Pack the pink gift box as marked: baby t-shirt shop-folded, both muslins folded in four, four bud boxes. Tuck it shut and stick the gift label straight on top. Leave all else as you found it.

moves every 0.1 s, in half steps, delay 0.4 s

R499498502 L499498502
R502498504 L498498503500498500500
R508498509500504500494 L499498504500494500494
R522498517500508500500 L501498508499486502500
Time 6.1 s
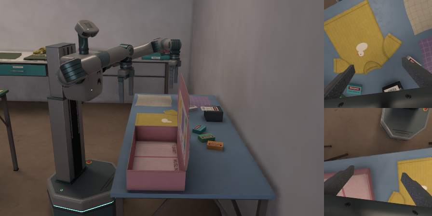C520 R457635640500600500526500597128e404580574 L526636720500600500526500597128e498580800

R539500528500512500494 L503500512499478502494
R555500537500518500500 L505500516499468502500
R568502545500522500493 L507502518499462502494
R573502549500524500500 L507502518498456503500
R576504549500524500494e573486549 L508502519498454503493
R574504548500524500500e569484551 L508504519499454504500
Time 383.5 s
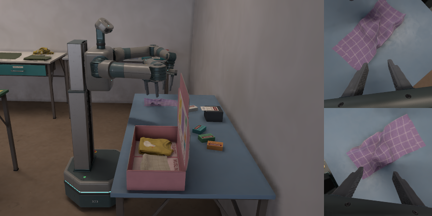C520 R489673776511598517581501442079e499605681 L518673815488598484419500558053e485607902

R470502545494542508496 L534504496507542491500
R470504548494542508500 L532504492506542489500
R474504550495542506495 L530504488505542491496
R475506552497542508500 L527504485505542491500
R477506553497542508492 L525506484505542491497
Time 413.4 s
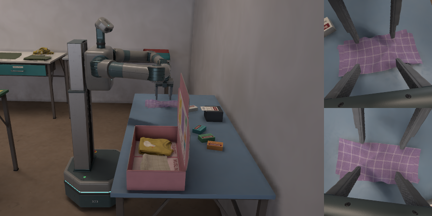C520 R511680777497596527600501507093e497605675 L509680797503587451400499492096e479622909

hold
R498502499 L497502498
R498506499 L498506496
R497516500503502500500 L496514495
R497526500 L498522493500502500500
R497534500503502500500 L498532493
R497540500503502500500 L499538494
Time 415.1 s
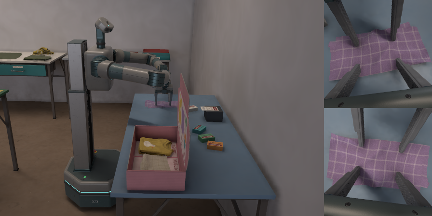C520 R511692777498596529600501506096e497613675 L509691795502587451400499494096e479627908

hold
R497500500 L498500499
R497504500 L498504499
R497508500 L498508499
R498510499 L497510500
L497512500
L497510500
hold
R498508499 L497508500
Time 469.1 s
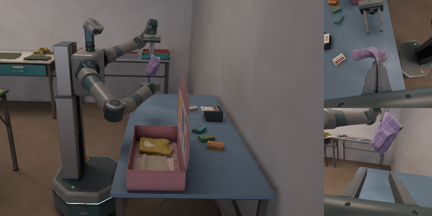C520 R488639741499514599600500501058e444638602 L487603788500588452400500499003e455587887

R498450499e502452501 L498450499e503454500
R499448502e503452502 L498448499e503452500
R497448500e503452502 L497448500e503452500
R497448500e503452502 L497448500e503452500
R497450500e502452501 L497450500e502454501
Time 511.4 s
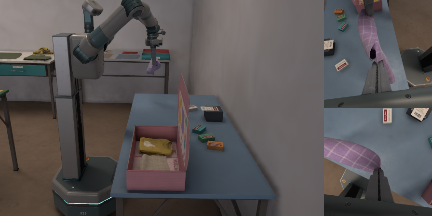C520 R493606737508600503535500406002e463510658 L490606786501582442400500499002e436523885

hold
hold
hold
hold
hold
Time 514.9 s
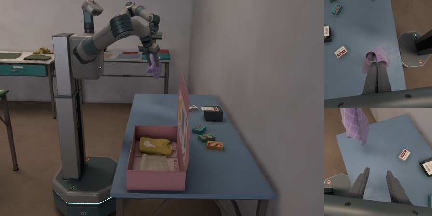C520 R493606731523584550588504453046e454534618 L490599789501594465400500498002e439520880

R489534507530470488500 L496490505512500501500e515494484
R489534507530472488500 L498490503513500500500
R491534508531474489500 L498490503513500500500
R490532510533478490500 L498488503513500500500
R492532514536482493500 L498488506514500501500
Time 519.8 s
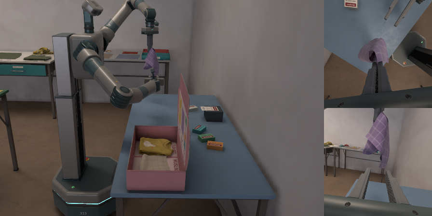C520 R492630756495503600600500505040e452624615 L483592790500600500430500428002e442506863

R501496528 L480498497500456500500e502502501
R502496530503502500500 L482498497500456500500e498496496
R502496527503502500497 L482498497500460500500e501498498
R500496526 L482498497500464500500e506506502
R500496520 L487498497500474500500e508508503
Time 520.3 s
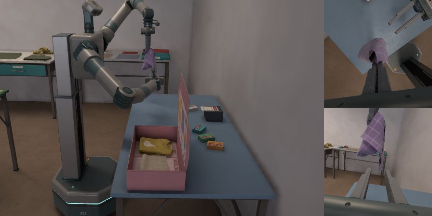C520 R493630762495501600600500505037e455626619 L479592789500600500456500410002e441505863

R499498514 L491500498500480500500e506506502
hold
L496498499
hold
hold
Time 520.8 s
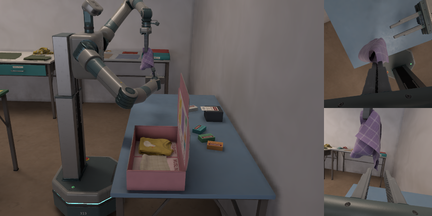C520 R493629767495500600600500505034e458627623 L477592789500600500480500402002e440505863

hold
hold
hold
hold
hold
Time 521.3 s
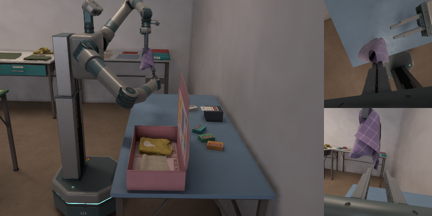C520 R493629767496500600600500504034e459627624 L476592789500600500484500401002e440505863

hold
hold
hold
hold
hold
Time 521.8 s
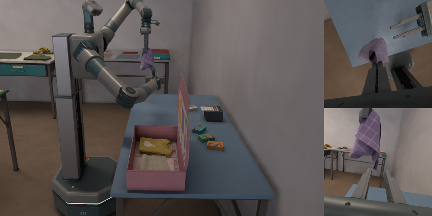C520 R493629767496500600600500504034e459627624 L476592789500600500484500401002e440505863

hold
hold
hold
hold
hold
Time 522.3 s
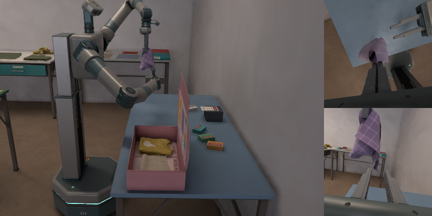C520 R493629767496500600600500504034e459627624 L476592789500600500484500401002e440505863

hold
hold
hold
R499498504
R499500507500500500496
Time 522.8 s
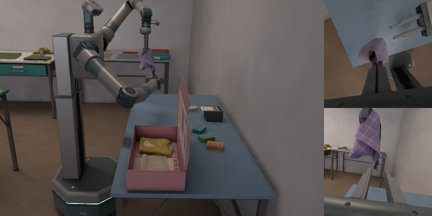C520 R493629767496500600600500504034e459627624 L476592789500600500484500401002e440505863

R499502514
R500506520500500500493
R499506527
R500508533500500500496
R499508537
R499506537500500500497
R499504537
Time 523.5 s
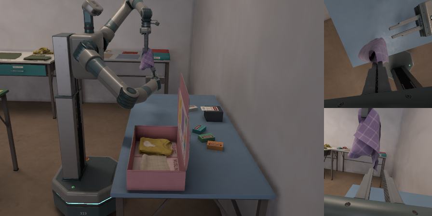C520 R493630769496500600600500504025e460628625 L476592789500600500484500401002e440505863

R497500536
R496500538
R496498538
R496500538
R496498538
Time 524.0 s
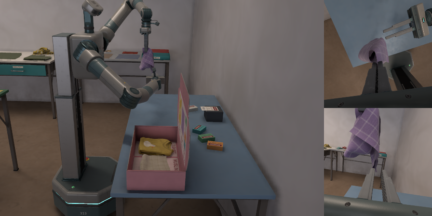C520 R494631776495500600600500505018e463630631 L476592789500600500484500401002e440505863

R497498536
R497498530
R496498522
R496498515
hold
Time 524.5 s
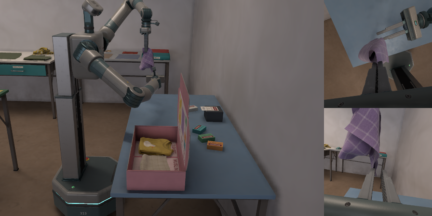C520 R493632784495500600600500505018e467630637 L476592789500600500484500401002e440505863

hold
hold
hold
hold
R497498500
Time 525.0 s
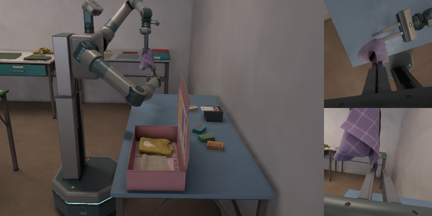C520 R493632789495500600600500505018e469630641 L476592789500600500484500401002e440505863

hold
R497498500500500500495
R494496501
R494496501500500500496
R493494502
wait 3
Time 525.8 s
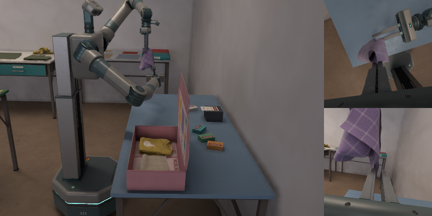C520 R493631789495500600600500505008e469630641 L476592789500600500484500401002e440505863

R497498500500500500497
hold
R497498500500500500507
hold
hold
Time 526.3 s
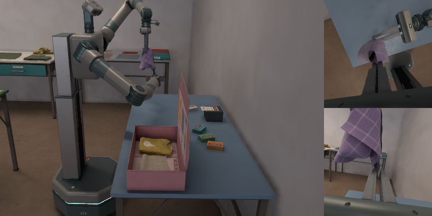C520 R492631790495500600600500505002e470630641 L476592789500600500484500401002e440505863

hold
R497498498500500500492
hold
hold
R497498500
hold
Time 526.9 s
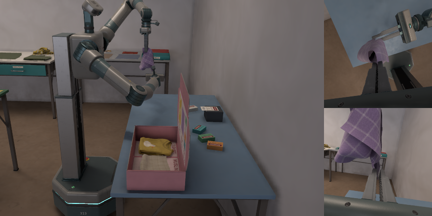C520 R492631790495500600600500505008e470630641 L476592789500600500484500401002e440505863

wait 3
R498496496498500499500 L499498502500504497500
R498494493494500498500 L499500504498508496500
R498488486487500497500 L501502511498516493500
R498482480481500498500 L504502518496522492500
R496478472473500499500 L506504525496530489500
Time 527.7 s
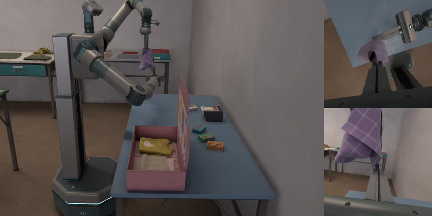C520 R492631790495500600600501505002e470630641 L476592789500600500484500401002e440505863

R497476468470500500500 L508506529494536488500
R497472465467498500500 L508508529493540487500
R498472463466498499500 L508510529494540485500
R498470463466500499500 L509508525492540484500
R498470463466500499500 L507508523494540485500e482544552
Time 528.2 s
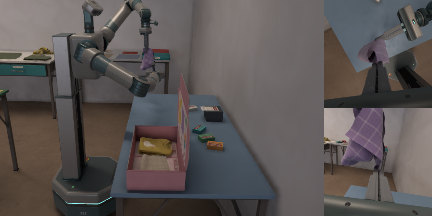C520 R492628786496511599600500504002e475615638 L478593792505600498470499405002e439508868

R498470463466500499500 L508510522491540485500e482548552
R498470463466500499500 L507510521491540485500
R500468464466500499500 L507512518487540487500
R500468464466502499500 L508512516484540488500
R497468465464502497500e467344543 L508512516484538488500
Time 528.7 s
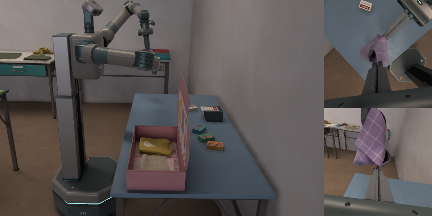C520 R492623779496534594600501505002e480578635 L480595797514598490444499417002e436517880

R497466465464502497500e460350545 L507514513483538489500
R497466465466502499500e456362550 L507514511483538489500
R498464463466502499500e452374549 L507514511481538488500
R498464463466502499500e451386550 L508514509481538488500
R498464463466502499500 L508516509481538488500
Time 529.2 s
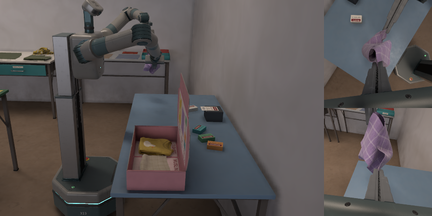C520 R492617772497555583600500504002e477545640 L482598801518595476423498437002e431530892

R497466468468502498500 L508516506486536489500
R498470470473502499500 L506514505487532490500
R499476479478502498500 L506510502491524493500
R498482483486502499500 L503506500494516495500
L501502498
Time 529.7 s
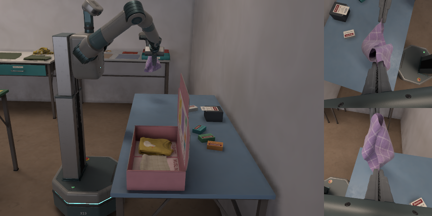C520 R492610765498574567600500502002e467519650 L484601804516590459408498461002e426544901

R498494493 L498500499498504499500
hold
R500498497500500500500
R498498499
hold
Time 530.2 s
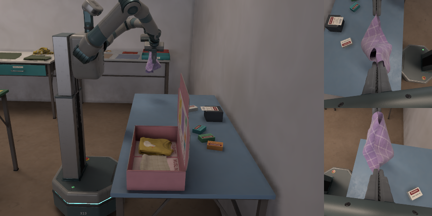C520 R492606762499582558600500501002e460507656 L485603805513587452403500474002e425551904

hold
hold
R498498496 L498496493
hold
hold
hold
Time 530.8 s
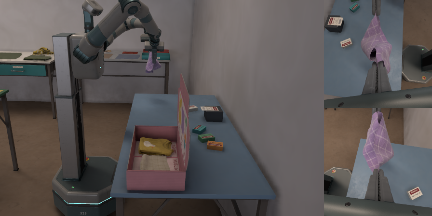C520 R492606761499582557600500501002e460507656 L485603805513587452403500474002e424551904

R497498498
hold
hold
L497498498500500500538
hold
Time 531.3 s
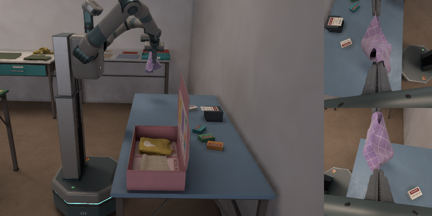C520 R492606761499582557600500501002e460507656 L485603804513587452403500474002e425551904

hold
hold
hold
hold
hold
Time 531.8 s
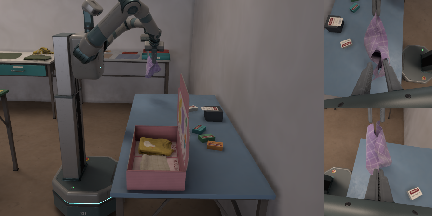C520 R492606761499582557600500501002e459507656 L485603804513587452403500474040e425551904

R498494496497500500500 L499498502498502499500
R496488495493500499500 L499498507494504498500
R496478492483500499500 L501500516487508497500
R496472489476500499500 L500502523481514495500
R496464489467500500500 L501508528474518495500
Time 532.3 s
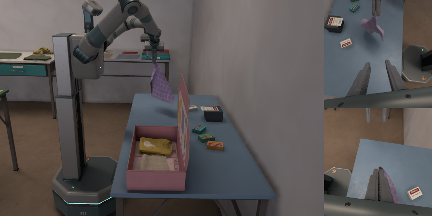C520 R492606761499582557600500501002e459507656 L485603804513587452403500474040e425551904

R495462486463500499500e468452574 L501514528469520494500
R495464486463500499500e477464566 L500524523466518494500
R497470485466500499500e490480553 L501530516464514495500
R497476485470500500500e497488543 L503540510462510496500
R498478486474500500500e499492540 L504548505462506496500
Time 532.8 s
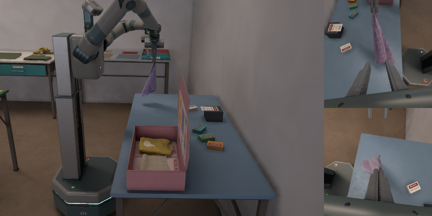C520 R492602760499588547600500501002e455501663 L485604808511581443402500481040e420558908

R496480489476500499500e499494540 L502556504464506497500
R496482489477500500500e502496540 L500558503465504496500
R495486491477500500500e506500538 L502558501465506496500
R497488490476500499500e507500543 L502558497464504497500
R497492490473500499500e503498555 L503558490464504497500
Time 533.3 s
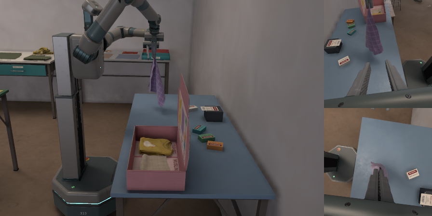C520 R492596758500597525600500502002e451495674 L486611811507563423400500491040e412570912

R499492489470500500500e496494568 L501556483461504498500
R496492492470500500500e495496572 L501552476461504498500
R496492492470500500500e503502565 L502548468461504498500
R498492493473500499500e511510554 L503542464464502497500
R499494494477500500500e516512545 L501536463468502498500
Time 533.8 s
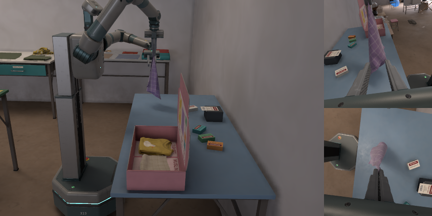C520 R492593756500600508600500502002e451494682 L487623812504541409400500495040e411578913

R499496494483500499500 L500526470476500499500
R498498496488502499500 L499516479486500499500
L497508488493500499500
R495498496497500500500
hold
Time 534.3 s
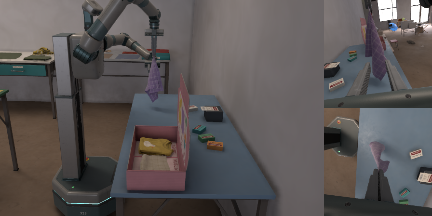C520 R492592755500599488600500502002e451494694 L487633806502515401400500498040e420585910

hold
hold
R498498499
hold
hold
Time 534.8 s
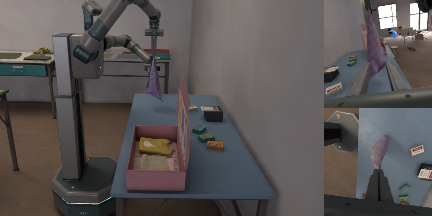C520 R491592755500598482600500501002e451494697 L487636803502508400400500498040e423588909

hold
hold
hold
hold
hold
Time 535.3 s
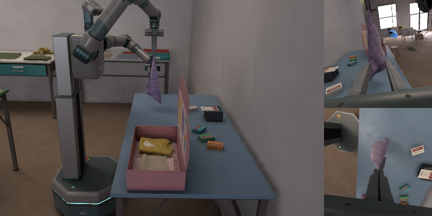C520 R492592755500598483600500501002e452494697 L488636803502509400400500498040e423588909

hold
hold
hold
hold
hold
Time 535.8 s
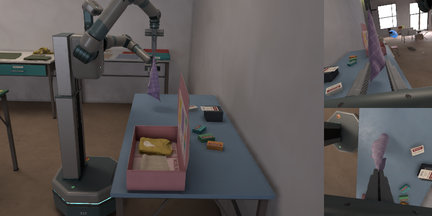C520 R492592755500598483600500501002e452494697 L488636803502509400400500498040e423588909

hold
hold
hold
hold
hold
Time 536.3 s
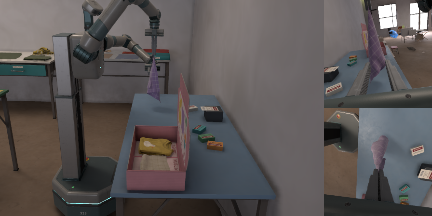C520 R492592755500598483600500501002e452494697 L488636803502509400400500498040e423588909

hold
hold
hold
hold
hold
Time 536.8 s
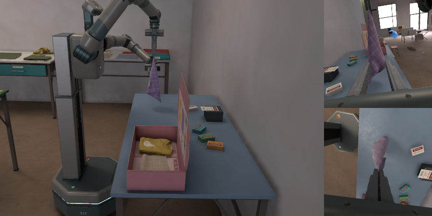C520 R492592755500598483600500501002e452494697 L488636803502509400400500498040e423588909

hold
hold
hold
hold
hold
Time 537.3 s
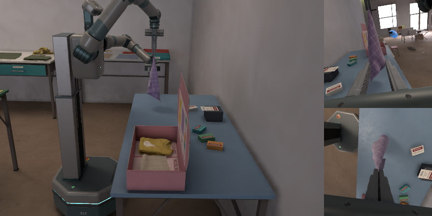C520 R492592755500598483600500501002e452494697 L488636803502509400400500498040e423588909

hold
hold
hold
hold
hold
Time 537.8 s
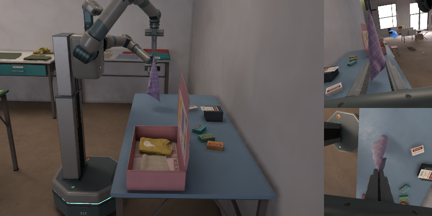C520 R492592755500598483600500501002e452494697 L488636803502509400400500498040e423588909

hold
hold
hold
hold
hold
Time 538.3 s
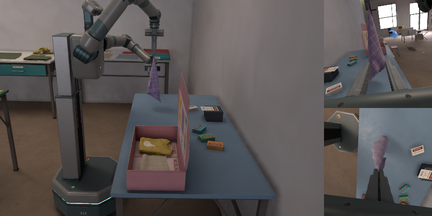C520 R492592755500598483600500501002e452494697 L488636803502509400400500498040e423588909

hold
hold
hold
hold
hold
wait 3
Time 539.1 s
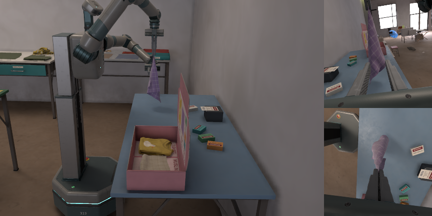C520 R492592755500598483600500501002e452494697 L488636803502509400400500498040e423588909

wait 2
R497498498500504500500
R497498498500508500500 L497498498500498500500
R498498496500518500500 L498498496
R498498496501526498500 L496498495500496500500
R497498498501534498500e509508505 L496498495500494500500
R497498498500540500500e516514499 L496500495500492500500
R497498498500544500500 L498500493500492500500
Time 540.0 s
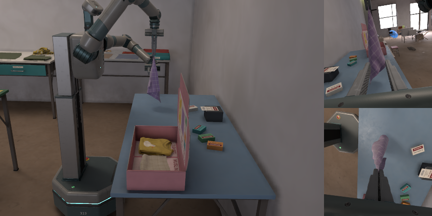C520 R492592755499598483600501499002e452494697 L488636803502509400400500498040e423588909

R498498496500544500500 L498500493500490500497
R497498498500544500500e513510500 L498500493500490500500
R497498498500544500500e518514493 L496500492501492498500
R497498498500546500500 L496500492501492498500
R498498496500546500500 L497500490500492500500
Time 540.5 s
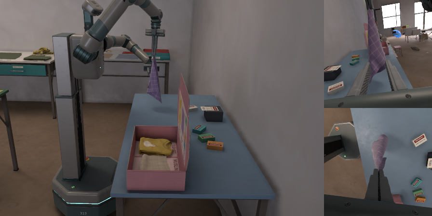C520 R492592755495598483596500473002e453495697 L487636802507508401400500493039e421588909

R497498498500544500500e511508496 L497500490500492500500
R497498498500544500500e516512489 L498502493500492500500
R497498498500544500500 L496502492500492500500
R497498498500546500500 L497502490500490500500
R497498498501546498500e508506493 L497500490500492500500
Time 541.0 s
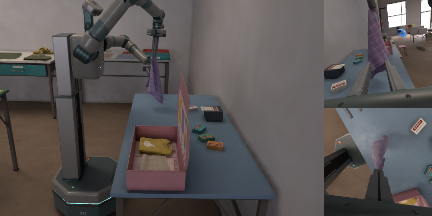C520 R492592755490598486583500444002e454496696 L487637801513509401401500487037e418589910

R497498498500544497500e515510487 L496502492500492500500
R497498498500544500500 L497502490500492500500
R498498496500544500500e513510487 L499502489500492500497
R498498499500544500500 L497502488500492500497
R497498498500544500500e510508487 L497502488500492500500
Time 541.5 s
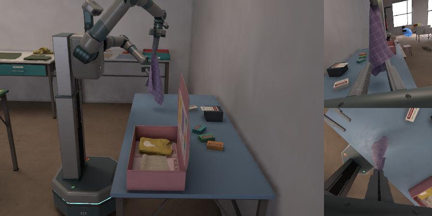C520 R492592755486598490561500420002e455497695 L487637800519508402402500481037e416589911

R496498499500544500500e513510483 L496502489501492498500
R497500498500546500500 L496504489501490498500
R498500496500546500500 L497504488500490500500
R498498496500546500500e501502488 L497504488500492500500
R497496498501544498500e506506482 L495504486500492500500
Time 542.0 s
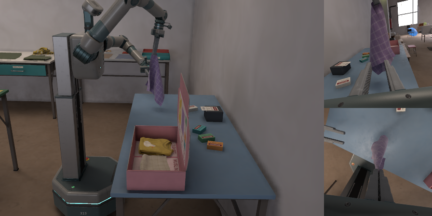C520 R491591755483598494533500406002e456498691 L487638798524508403403500476034e415590911

R497498498501544498500 L497504485500492500500
R497498498500544500500 L498504483500492500500
R498498499500544500500e500500490 L498502483500492500500
R498498499500544500500e505504484 L497504485500492500500
R498498499500544500500 L497506485500490500497
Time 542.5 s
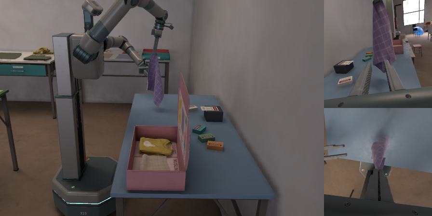C520 R491592755483598500501500400002e457498688 L487639796530508405405500470034e413591911

R498500496500546500500e503504482 L496506482500492500500
R497498498500546500500e502504481 L496506482500492500500
R497498498500546500500 L498506480501492498500
R497498498500544500500 L496506479500492500500
R497498498500544500500e495496491 L494506478500492500500
